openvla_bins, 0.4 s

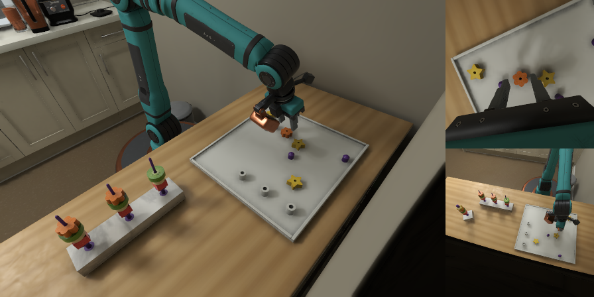R 211 -84 754, 33 52 78, 57 55 -61, 43. Camera 540, -6 -72 -70

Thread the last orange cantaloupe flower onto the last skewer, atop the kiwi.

128 141 141 128 129 129 101
